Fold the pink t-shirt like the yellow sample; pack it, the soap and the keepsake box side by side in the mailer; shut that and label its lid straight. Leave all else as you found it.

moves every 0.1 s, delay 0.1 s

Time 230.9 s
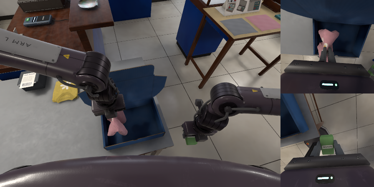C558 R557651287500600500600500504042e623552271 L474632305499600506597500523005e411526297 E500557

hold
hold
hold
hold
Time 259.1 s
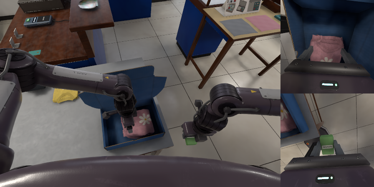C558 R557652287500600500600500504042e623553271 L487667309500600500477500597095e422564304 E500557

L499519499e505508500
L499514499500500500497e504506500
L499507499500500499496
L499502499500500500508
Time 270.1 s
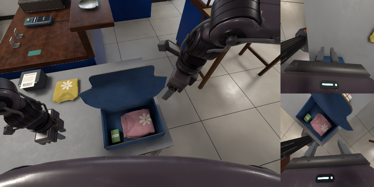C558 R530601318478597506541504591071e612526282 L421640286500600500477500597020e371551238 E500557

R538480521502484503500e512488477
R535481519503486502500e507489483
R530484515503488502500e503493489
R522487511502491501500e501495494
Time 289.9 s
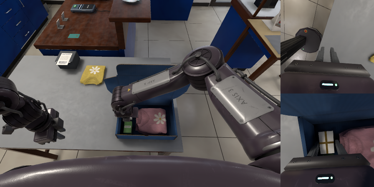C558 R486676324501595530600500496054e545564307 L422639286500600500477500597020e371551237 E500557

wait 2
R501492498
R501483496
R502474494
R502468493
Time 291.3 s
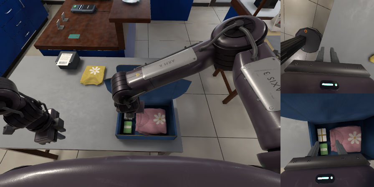C558 R493649318501595530600500496055e555547309 L421640286500600500477500597020e371551238 E500557

hold
hold
R503498499500499501500 L502498500500503501500
R506497499 L503496501500506501500
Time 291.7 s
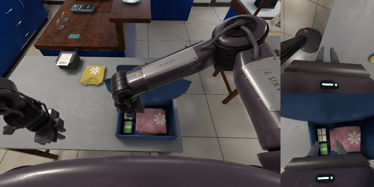C558 R493648318501596530600500497055e556547309 L422640286500600500478500597020e371551238 E500557

R508495499500498500500 L504495503501509501500
R509493498501497500497 L504494505501511502500
R511491498501496500500 L505493506501514502500
R513490499501496500500 L505493506501516502503
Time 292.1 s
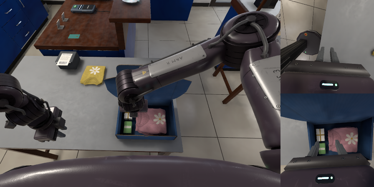C558 R496646318499595530600500500055e560545309 L423638288498600501493499600020e371551241 E500557

R514490499501496500500 L505492507501517503500
R514490498501496500500 L506492507501517503500
R513490498501496500500 L506492507500517503500
R513491499500497500497 L506492507500517503500
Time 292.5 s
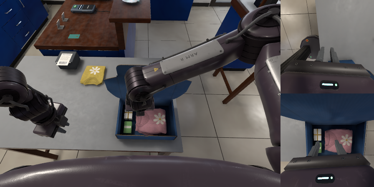C558 R502642317498595532600500507052e567542308 L425635292494600503519498598022e372550247 E500557

R513490499500497500500 L505492507501516502500
R513490498501496500500e509496497 L505493507501516502500e503493511
R513490498501496500500e515491495 L506492506501517503500e503490514
R514490499501496500500 L506492507501517503500e504492514
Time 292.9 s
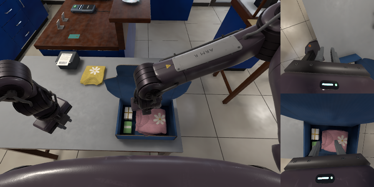C558 R507637317496595532599500512049e573538307 L427632295492600506543498590023e373548252 E500557

R514490498501496500500 L506492507501517502500e504493510
R513490498501496500497 L506492507501517502503e503493509
R513490499501496500500 L506492507501517502500e504493510
R514490499501495501500 L506492507501517502500
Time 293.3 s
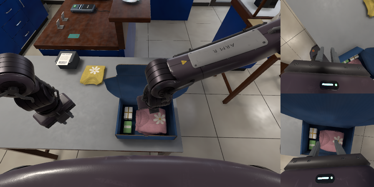C558 R512633317494594533598500518049e581534304 L429628299490599509565499576023e374544256 E500557

R515491499501494501500 L507493508503516502500
R517491500501494500500 L508493509504516502500
R517490500501493500497 L508492510504517501500
R517490500501492501500 L507492510504517501500
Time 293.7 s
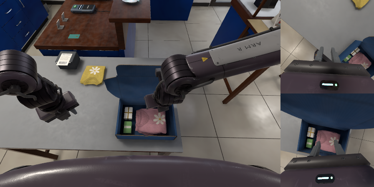C558 R519629317490594534596500527042e591532300 L432625303491598516582499557026e375542259 E500557

R517490501502492501500 L507492509504516501500
R517490501502493501500 L508492509504516501500
R517490501501493501500 L508492510504516501500
R517491500501493501497 L508493510504516501503
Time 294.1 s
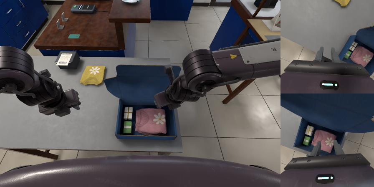C558 R526625318485593535592501538043e603531292 L434622308494597523594497534026e375542259 E500557

R517491500502492500500 L509493510504517500500
R517490501502492500500 L508492509504517500500
R517490500501493501500 L508492509504516501500
R517490500501493501497 L508492509504516501500
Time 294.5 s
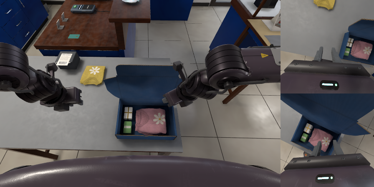C558 R533621319480592535587501549040e614532281 L438619313501595530600497509029e374543257 E500557

R517490500501492501500 L508492509504517501500
R517490501502492501500 L508493509504517501500
R516491501502493500500 L508493509505516501500
R516491501501493500500 L508493508504516500500
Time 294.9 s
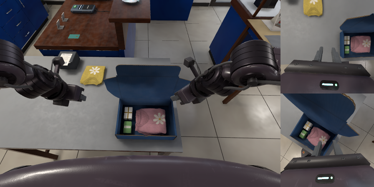C558 R541617319474591534581501559037e624535268 L441616317507594534598499483029e374543256 E500557

R515491502501492501500 L507493509504517499500
R515492504501491501497 L507493509504517499500
R514494506502490502500 L507494509503516499500
R513495507502489502500 L506495509502517498500
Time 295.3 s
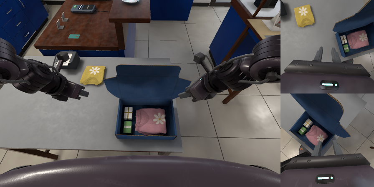C558 R547613321469590532572501569037e629539258 L445613322517591537591500458029e373544254 E500557

R512496507501489502500 L506495509503517497500
R512495508501489502500 L506495509503517497500
R512495507501489502500 L505495509502517498500
R512495507501489502500 L506495509502516498500e500496504
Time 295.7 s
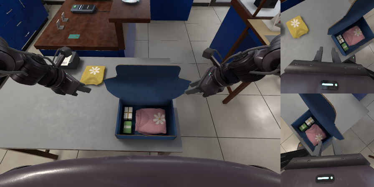C558 R553611325461588528559501580034e631542252 L447611326530589534577498436029e372545252 E500557

R513495507502489502500 L507495508503516497500e502494504
R513495507502489502497 L506494508503517497500e502497506
R513495506501489502500 L505494508503517498500e503497509
R512495506501489502500 L505496508502517498500
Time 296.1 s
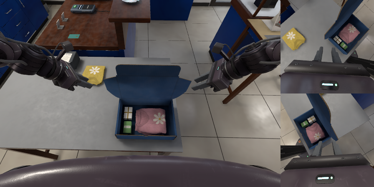C558 R558609328454586523547501588034e631543250 L449609330540587529561498421029e373543254 E500557

R512495507501489502500 L505495508502517497500
R511496508501489502500e497490509 L506495508502516497500
R508499508501489502500e495489513 L507498508502516498500
R504501509501489502500e494491517 L508502509502517498500
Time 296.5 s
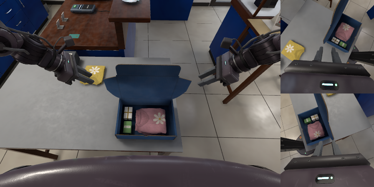C558 R563607332447584515529501596031e631541251 L452607334550584519536499407029e375541258 E500557

R500505510501489502500e492492521 L509505511501517498500
R497507511501489501500e491492524 L509507512500516498500
R496507510500490501500 L509507510500515498500
R496505508500492502500 L508505508501513498500
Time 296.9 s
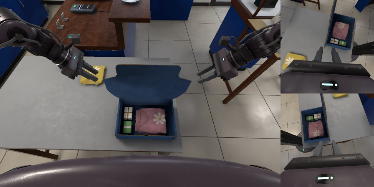C558 R564609336444582508514500599031e628538259 L456609339556583507514500401029e379538268 E500557

R497503505501494501500 L505503505501510499500
R498502502501496500500 L503502502500506499500
R499501500500498500500 L501501500500503500500
hold
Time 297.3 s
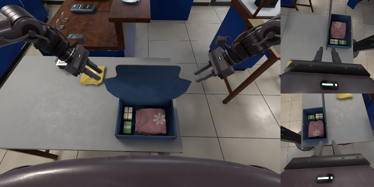C558 R562612339442581502504500600031e625537265 L459611342558581498497500400029e383537275 E500557

L500499499
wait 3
R500499498 L499499499
L498500499
R499499498
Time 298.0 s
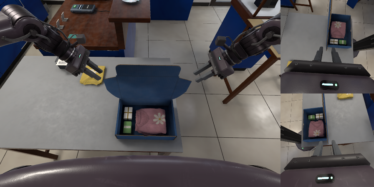C558 R562612339442581502503500600031e625537265 L459611342558582498497500400029e384537276 E500557

hold
L500499498
hold
R499501499500500500497 L501500499
R497504499 L503504499
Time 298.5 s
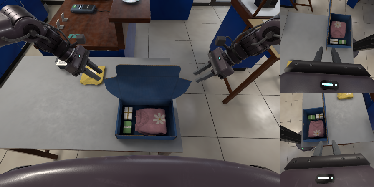C558 R562612339442581502503500600031e625537265 L458612342558582498497500400029e384537276 E500557

R494507499 L506508499500500500497
R491511499 L508511498
R490513499 L509513498
R490513499501500500497 L510514499
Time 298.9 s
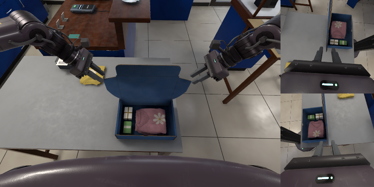C558 R559616339442581502503501600028e624537267 L461616342558582498497500400029e385538277 E500557

R489513499 L510514499
R490513499500500500497 L510513499501500499497
R491512499 L508512498
R493509499500500500497 L506509498500500500497
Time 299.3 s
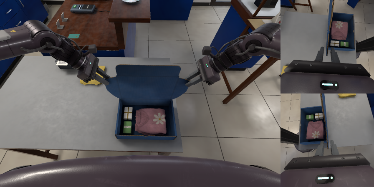C558 R555621339442581502503500600022e623539270 L465621342558581498497500400023e386541280 E500557

R495505499 L504505498
R498501499500500500497 L502501499500500500497
hold
R500499499500500500497 L500499499500500500497
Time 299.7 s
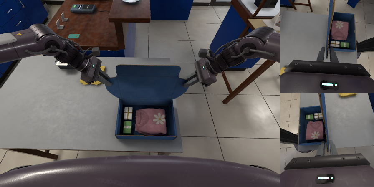C558 R553624339442581501503500600016e622540271 L467624342558581498497500400017e387542281 E500557

hold
R500499498500500500497 L499499499500500500497
hold
hold
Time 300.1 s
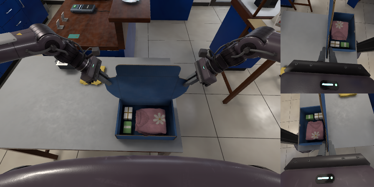C558 R553624339442581501503501600009e622540271 L467624342558582498497500400011e387542281 E500557

R500499497501507500500 L500500496500493500500
R499499495501513500500 L500500494500487500500
R499499493500515500500 L500499493501485500500
R499499493500515500503 L500498494501485500503
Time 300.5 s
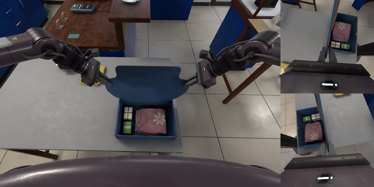C558 R553624338443581509516500599009e625541267 L467624340558582505509500400011e385543278 E500557

R499499494500515500503 L501499494500485500500
R498500495500515500503 L501500495500485500500
R498500496500514501497 L501500495500486500500
R498499495500514500497 L501499495500486500497
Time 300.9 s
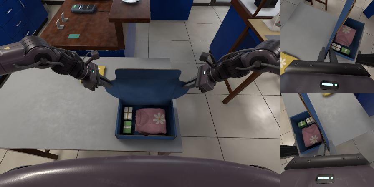C558 R552624336446582522538500593012e628544260 L468624339555582519532500405014e381545273 E500557

R497499494500515500500 L502499494500485499500e497500494
R496499494501515500500 L503499494500485499500
R497499495501515500497 L503499494500485500500
R496499496500515500500e501498498 L503499495501485500500
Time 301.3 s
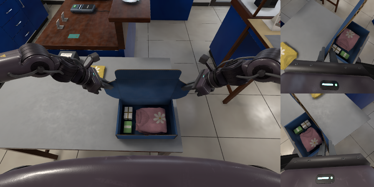C558 R552624335453582533557500582009e630546255 L469624337550582530552500415012e379546269 E500557

R495499496500515500500e500497501 L503500496501485500497
R495499496501514500507 L504499496500486500500
R498499497501509500500 L502499497500492500497
L501500498
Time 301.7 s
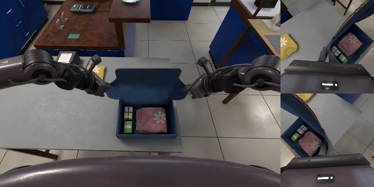C558 R550624333461581543573500568005e630546254 L470624335542581540569500427006e379546269 E500557

L499500500500499500503
hold
hold
hold
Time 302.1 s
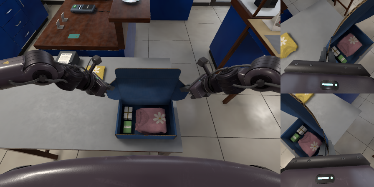C558 R550624333461581543574500567007e630546254 L470624335542582540569499428005e379546270 E500557

hold
L500499498501499500497
hold
L500500498500500500500
